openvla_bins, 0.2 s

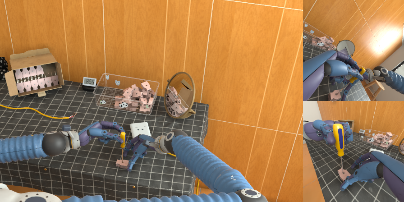R -85 219 1787, -64 69 34, -26 -62 74, 37, tips 15 4 144, 15 78 142, 6 35 80, -9 31 70. L -109 130 1705, 94 25 -22, -33 61 -72, 13, tips 17 -27 145, 24 -55 142, 7 -54 142, -9 -29 61. Camera 1936, 3 -77 -64

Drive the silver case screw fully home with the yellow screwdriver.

128 128 128 128 128 128 81 128 128 128 128 128 128 128 128 128 128 128 128 127 129 127 131 89 95 0 128 128 128 128 128 128 128 128 128 128 128 128
